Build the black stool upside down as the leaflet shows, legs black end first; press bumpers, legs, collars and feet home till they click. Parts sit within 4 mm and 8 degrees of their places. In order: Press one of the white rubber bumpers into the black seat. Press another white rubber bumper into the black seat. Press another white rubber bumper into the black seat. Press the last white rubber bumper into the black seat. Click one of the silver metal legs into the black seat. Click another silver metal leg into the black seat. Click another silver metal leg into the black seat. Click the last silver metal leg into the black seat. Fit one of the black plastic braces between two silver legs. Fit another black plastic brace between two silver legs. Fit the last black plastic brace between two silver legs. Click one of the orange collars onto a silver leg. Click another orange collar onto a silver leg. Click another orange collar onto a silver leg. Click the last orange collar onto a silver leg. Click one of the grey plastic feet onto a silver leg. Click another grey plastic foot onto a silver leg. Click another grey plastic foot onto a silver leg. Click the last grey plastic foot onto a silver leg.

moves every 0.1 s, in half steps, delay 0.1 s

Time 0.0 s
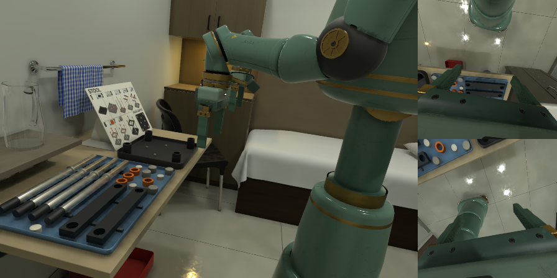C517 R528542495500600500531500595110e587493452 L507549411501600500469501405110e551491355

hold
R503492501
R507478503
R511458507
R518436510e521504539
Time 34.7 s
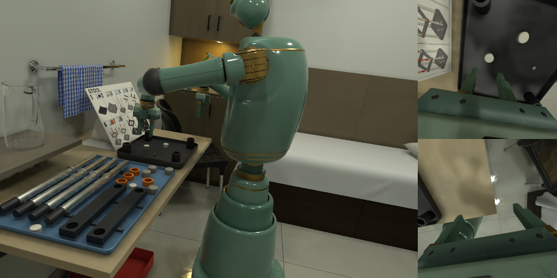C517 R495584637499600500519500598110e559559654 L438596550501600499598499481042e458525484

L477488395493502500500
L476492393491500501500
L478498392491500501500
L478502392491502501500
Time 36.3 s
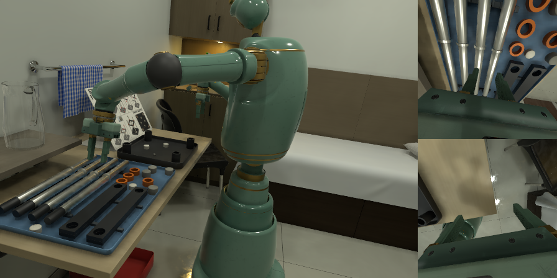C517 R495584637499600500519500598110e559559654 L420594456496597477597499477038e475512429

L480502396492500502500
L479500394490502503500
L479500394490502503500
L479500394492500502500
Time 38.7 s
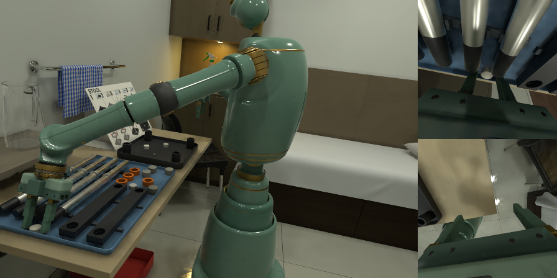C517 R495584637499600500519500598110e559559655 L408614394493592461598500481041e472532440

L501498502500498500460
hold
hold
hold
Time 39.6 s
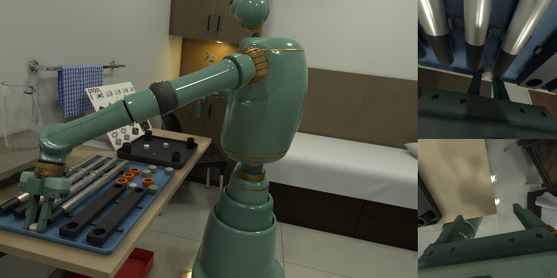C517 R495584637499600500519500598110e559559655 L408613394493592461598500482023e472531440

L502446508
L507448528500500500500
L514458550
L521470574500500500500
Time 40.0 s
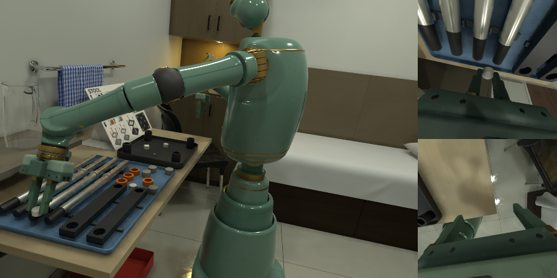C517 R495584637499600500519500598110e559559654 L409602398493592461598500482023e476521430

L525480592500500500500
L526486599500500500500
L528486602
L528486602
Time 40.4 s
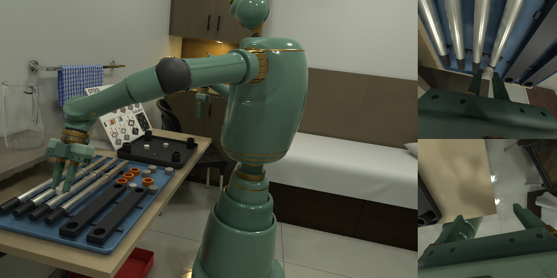C517 R495584637499600500519500598110e559559655 L414598418493591460598500482023e480514424

L526486603
L527488605500500500500
L527488605
L531490603
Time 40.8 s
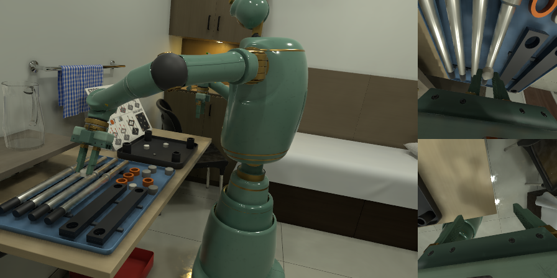C517 R495584637499600500519500598110e559559655 L420595441492591460598500482023e477512426

L533490602
L538494599
L546500596
L552504595
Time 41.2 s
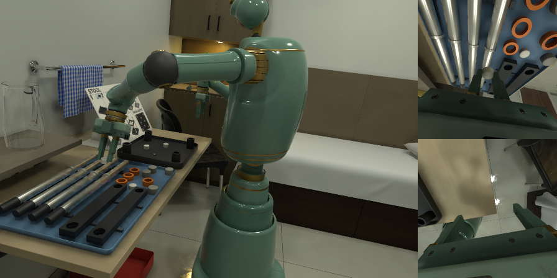C517 R495584637499600500519500598110e559559655 L428593463493591459598500482023e471512433

L554504594502500499500
L555504593
L555504593
L554504591
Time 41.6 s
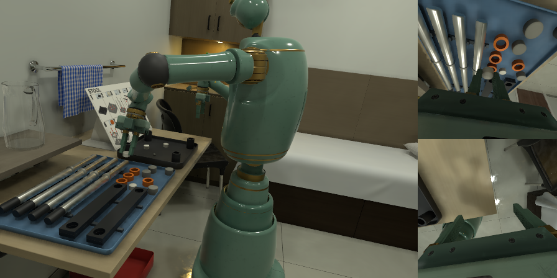C517 R495584637499600500519500598110e559559655 L440594484493591459598500482023e465513443

L555504593
L555504593502500499500e477512579
L555504593e480508584
L554504591
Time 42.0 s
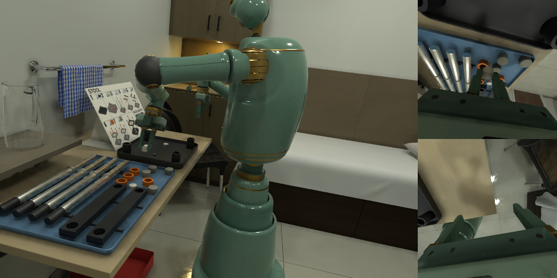C517 R495584637499600500519500598110e559559654 L451595505493591459598499482023e459516459

L554504591
L554504591
L554506591501500497500
L552512590e510514592
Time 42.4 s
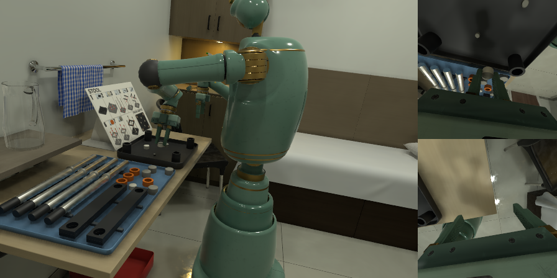C517 R495584637499600500519500598110e559559654 L463596525493591459598499482023e457520479

L547518586e517516590
L539522577
L531522563
L521516543
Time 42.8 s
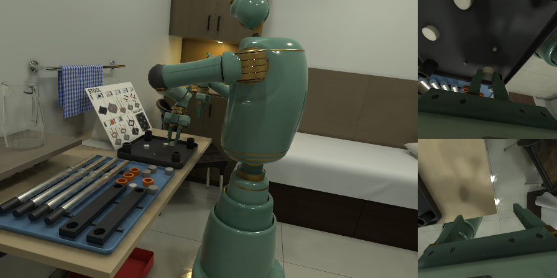C517 R495584637499600500519500598110e559559654 L472600543494591458598498482023e460524499

L513510525
hold
L501500502
hold
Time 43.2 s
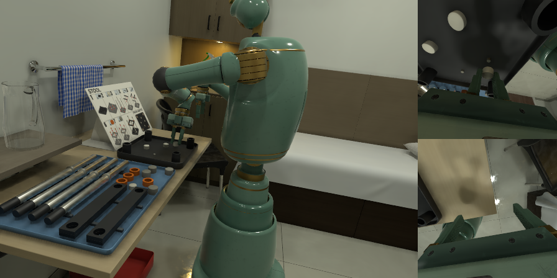C517 R495584637499600500519500598110e559559654 L474602548493591459598499481023e463526506

hold
L500510500
L499522498
L497530499
L498530501
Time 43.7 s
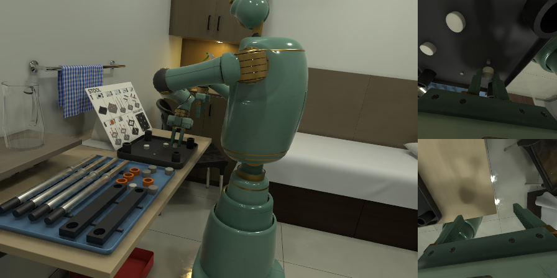C517 R495584637499600500519500598110e559559654 L474605548493591459598499481023e463527506

L500526500
L500518500
L502512499
L500510500
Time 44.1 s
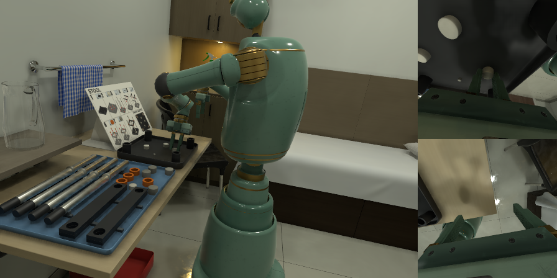C517 R495584637499600500519500598110e559559654 L473610548494591459598498482023e465531507

hold
hold
L500500500
hold
hold
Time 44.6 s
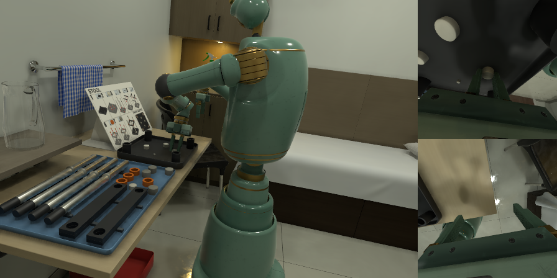C517 R495584637499600500519500598110e559559654 L474612548494591459598499482024e465532507

L500502500
L500506500
L500510500
L500516500
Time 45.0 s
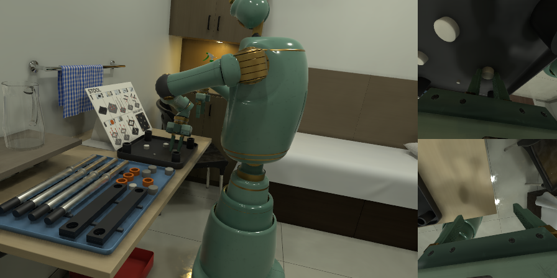C517 R495584637499600500519500598110e559559654 L474612548493591459598499482025e466532507

L500520500
L497522499
hold
hold
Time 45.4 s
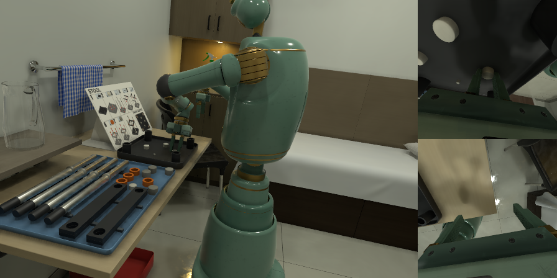C517 R495584637499600500519500598110e559559654 L474612548493590458598499482025e466532508

L499514498
L499504498
L500498500502502499500
L500492500
hold
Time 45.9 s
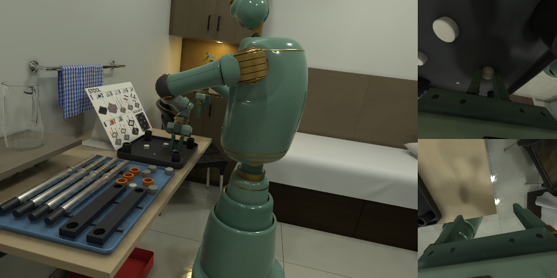C517 R495584637499600500519500598110e559559654 L474612548494591458598499482025e466532507

hold
hold
L501498502
L501502502500500500517
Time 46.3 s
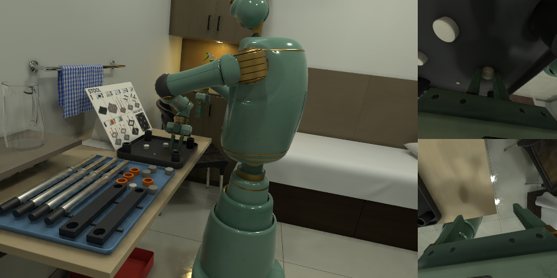C517 R495584637499600500519500598110e559559654 L474612548494591458598498481025e465532507

hold
hold
L499500498
hold
L502492499
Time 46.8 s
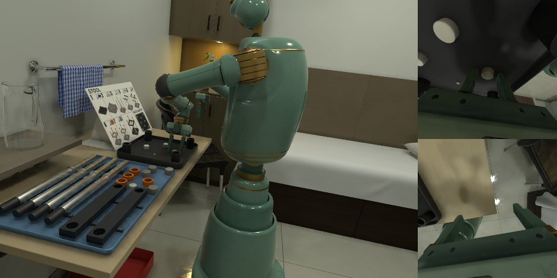C517 R495584637499600500519500598110e559559654 L473612548494591458598498481042e466532507

L502480499
L500462500e490482492
L501444497
L498436485503498501500
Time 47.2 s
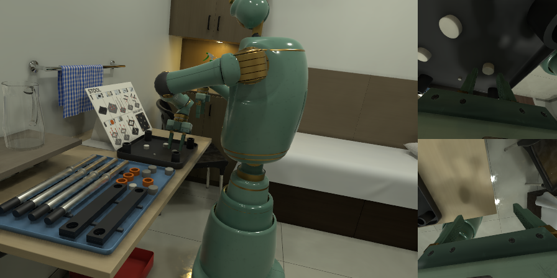C517 R495584637499600500519500598110e559559654 L473608548494591459598498481042e464529506

L493434469504494500500
L486450441506490499500
L477468418508484498500
L474486406510480497500
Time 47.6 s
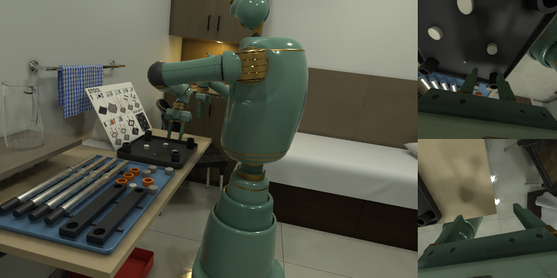C517 R495584637499600500519500598110e559559654 L472594541495592462599499485042e459521496

L473498400512480497500e497506369
L472502398513480499500e510508364
L472504398512478500500e522502368
L471506396512478500500
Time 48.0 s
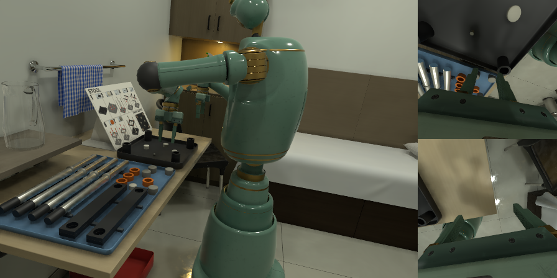C517 R495584637499600500519500598110e559559654 L466593520502596471600498500042e458521467

L472506398514478501500
L474504397513478502500
L473504395513478502500
L472504398513480502500
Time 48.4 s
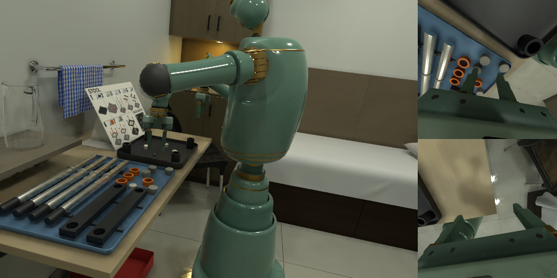C517 R495584637499600500519500598110e559559654 L461594497505598482598498518042e468520439

L472504398512480504500
L472506402512478504500
L474512406512480504500
L477524423509484504500
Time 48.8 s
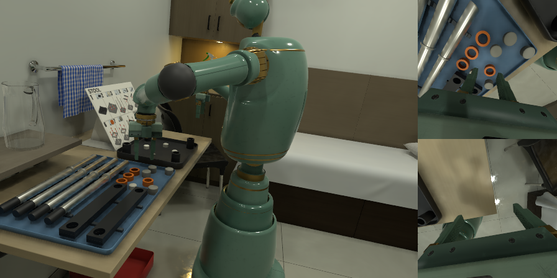C517 R495584637499600500519500598110e559559654 L455595475505600493594498534042e485517420

L483534445507486503500
L491536466505492501500
L497528483503496501500
L499514494
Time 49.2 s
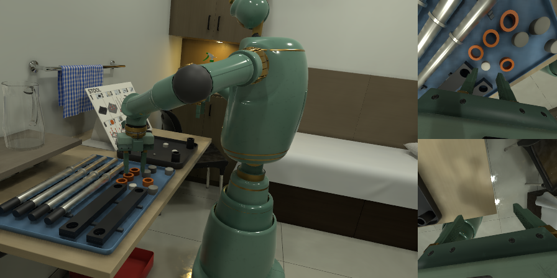C517 R495584637499600500519500598110e559559654 L451602462503600500590497543042e493517414

hold
hold
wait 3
L501498502
hold
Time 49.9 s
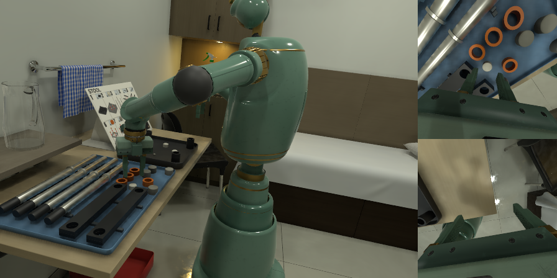C517 R495584637499600500519500598110e559559654 L451604462503600500590497544042e493517414

hold
hold
L500516500500500500496
L500532500
L502540499
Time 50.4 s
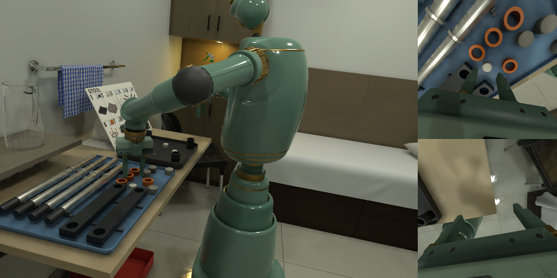C517 R495584637499600500519500598110e559559654 L451605462503600500590497544038e493518415

L502540499
L500534500
L500522500
L502510499
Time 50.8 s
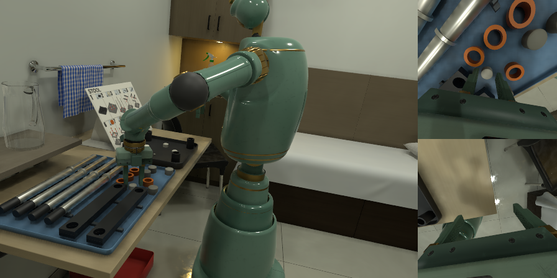C517 R495584637499600500519500598110e559559654 L451614462503600500590497544038e491522417

hold
hold
L501500502500502500462
hold
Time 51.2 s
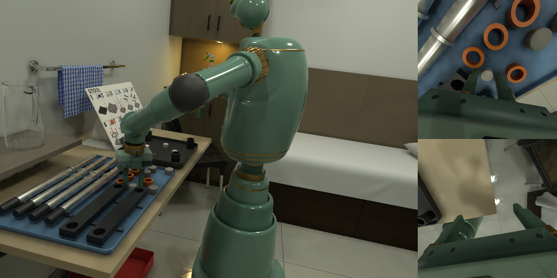C517 R495584637499600500519500598110e559559654 L451615462503600500590497544038e491522417

hold
hold
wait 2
L500488500
L500476500
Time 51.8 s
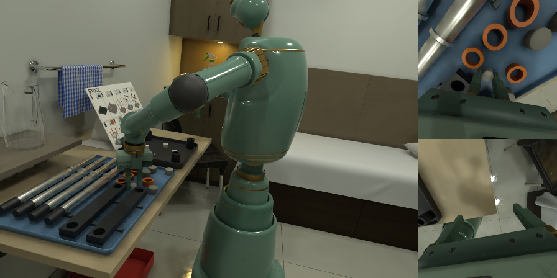C517 R495584637499600500519500598110e559559654 L451615462503600500590497543023e491522417

L498460501
L501446506500500500500
L503444528500504500500
L504452554500508500500
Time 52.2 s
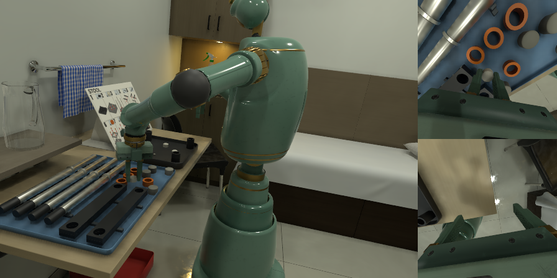C517 R495584637499600500519500598110e559559654 L451607462502600500590498543023e492519415

L504460577500512500500
L503466596500516500500
L506472604500516500500e439504555
L508478607500516500500
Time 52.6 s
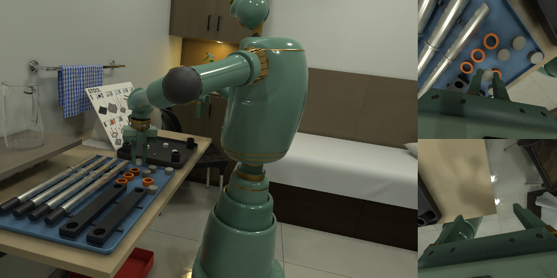C517 R495584637499600500519500598110e559559654 L452597478502600500594498534023e485519420

L507488605500516500500
L507498605500514500500
L508504607502514499500
L509506609502514499500
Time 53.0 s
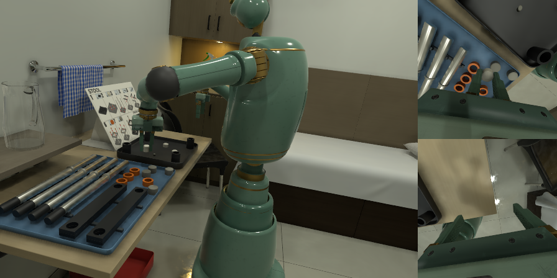C517 R495584637499600500519500598110e559559654 L453595502502600499597498523023e471521436

L509510602501514502500
L509516593501514502500
L507524578500510500500
L503530559500506500500
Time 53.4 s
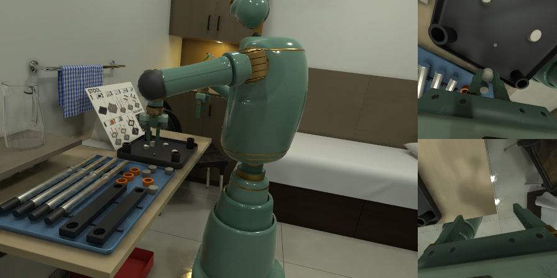C517 R495584637499600500519500598110e559559654 L454598524503600498599498512023e462526456

L502526538503504501500
L502518522503504501500
hold
L501502502
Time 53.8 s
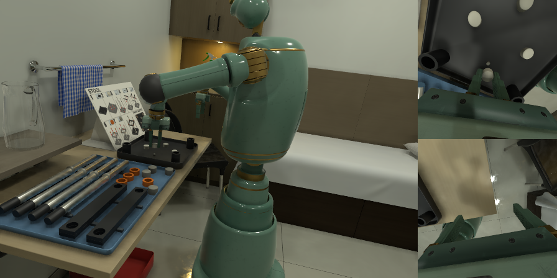C517 R495584637499600500519500598110e559559654 L454603534503600499600498508023e461530466

hold
hold
L501510502
L500522504
L500528507
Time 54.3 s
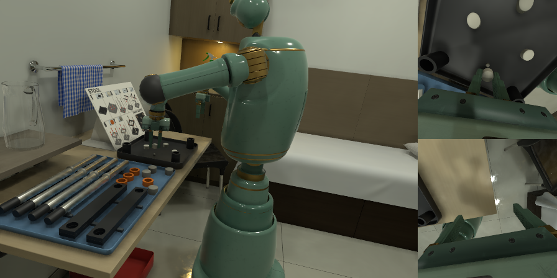C517 R495584637499600500519500598110e559559654 L454604534503600499600497508023e461530467

L498530508
L499526505
L500518500
L501512497
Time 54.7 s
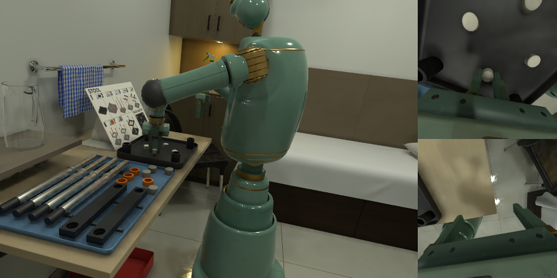C517 R495584637499600500519500598110e559559654 L454611536503600499600497508024e462534469

L500508500
hold
hold
hold
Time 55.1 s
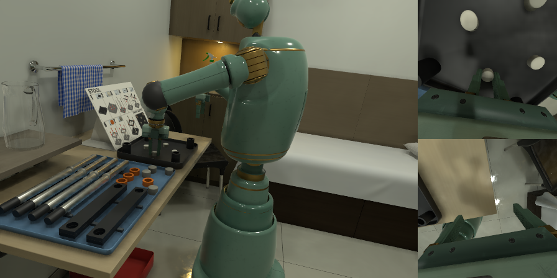C517 R495584637499600500519500598110e559559654 L454613536503600499600498508024e463535470

L500502500
L500506500
L502512499
L502516499
L502520499
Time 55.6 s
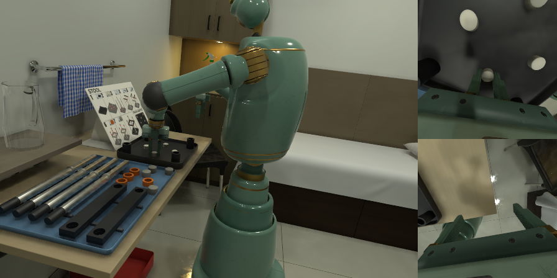C517 R495584637499600500519500598110e559559654 L454614536502600499600498508024e463535470

L500522500
hold
hold
hold
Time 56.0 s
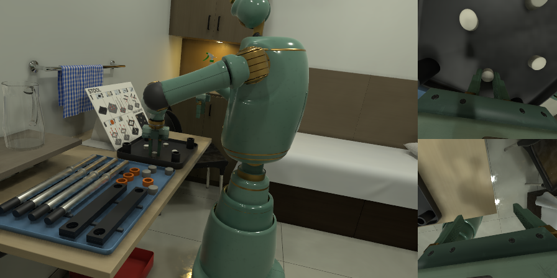C517 R495584637499600500519500598110e559559654 L454614536502600499600498508024e463536470

L500512500
L500504500
L500496500
L500492500
L500490500
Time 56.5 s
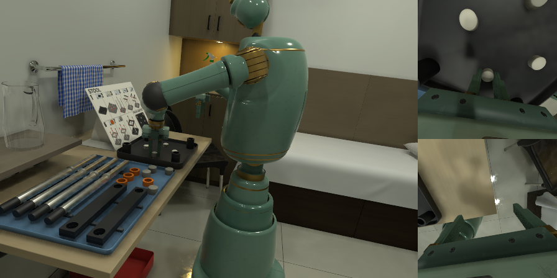C517 R495584637499600500519500598110e559559654 L454614536503600499600497508024e463535470

hold
hold
hold
L501498502
L501502502500500500518
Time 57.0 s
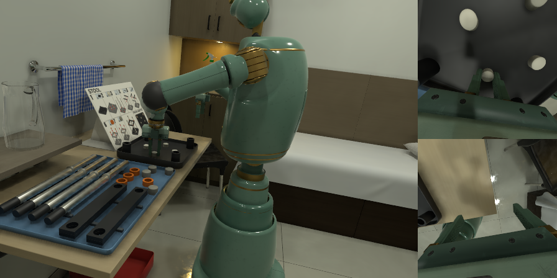C517 R495584637499600500519500598110e559559654 L454613536503600498600498508024e463535470

hold
hold
hold
L501500497
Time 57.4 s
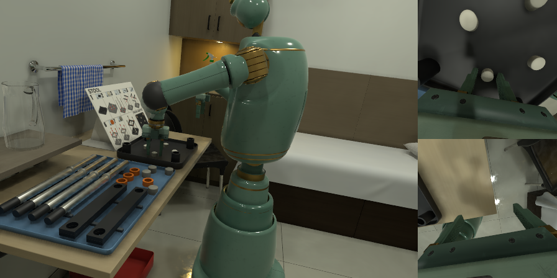C517 R495584637499600500519500598110e559559654 L454614536503600498600497508042e463535470

L502492499
L502482499
L500464500
L501446497
